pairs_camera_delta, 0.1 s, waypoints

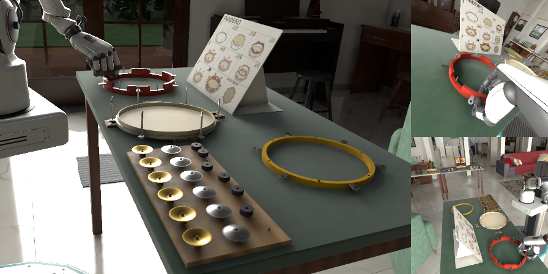R -372 -223 1568, 14 85 51, 91 9 -41, 0, tips 25 52 155, 26 79 157, 9 64 89, -14 61 79, -31 59 72. Base. Camera 426, 6 -92 -38

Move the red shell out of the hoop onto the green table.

position x=+1 y=-1 z=-1 rotation rx=-0.9 ry=+0.1 rz=-0.6 grip=+3 thumb thumb_x=+0 thumb_y=-3 thumb_z=+0 index index_x=+0 index_y=+3 index_z=+0 middle middle_x=+0 middle_y=+0 middle_z=+0 ring ring_x=+0 ring_y=+0 ring_z=+0 little little_x=+1 little_y=-1 little_z=+2 | base forward=+0 left=+0 turn_left=+0.0
